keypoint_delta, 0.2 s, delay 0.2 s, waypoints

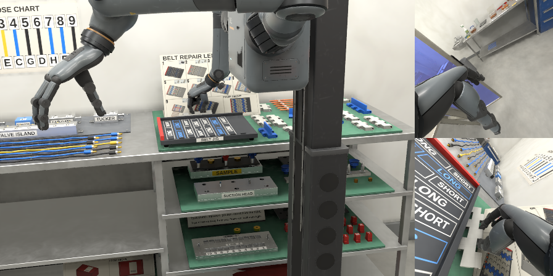R -62 543 2046, -4 97 22, -100 -5 4, 7, tips 16 30 123, 25 63 125, 6 44 64, -13 42 57. L -272 246 929, 0 100 0, 85 0 52, 96, tips 17 13 122, 29 -106 123, 6 -107 125, -18 -107 121. Base. Camera 598, -1 31 95, 100 3 0

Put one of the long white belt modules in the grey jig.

R500451481487499503501500497t503511497i499488496m500501500r500500500 L500500499 B500500500
